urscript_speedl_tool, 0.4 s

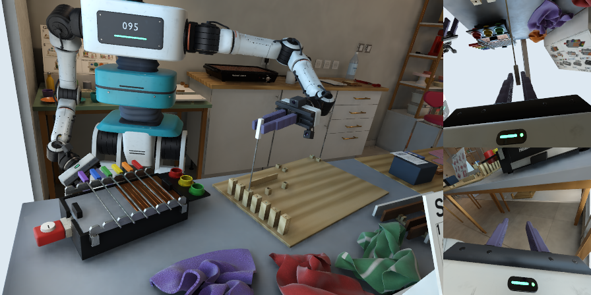R -310 565 828, 84 39 -39, -54 43 -73, 50. L 130 230 722, -78 18 -60, 60 0 -80, 22. Base. Camera 1241, 4 38 92, 99 -11 0

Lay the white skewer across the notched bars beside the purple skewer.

speedl(in_tool([0.000, 0.000, 0.000, 0.00, 0.00, 0.00]), a=5) # right
rq_move(155) # right
speedl(in_tool([0.000, 0.000, 0.002, 0.00, 0.00, -0.02]), a=5) # left
rq_move(255) # left
set_base([0.000, 0.000, 0.000])
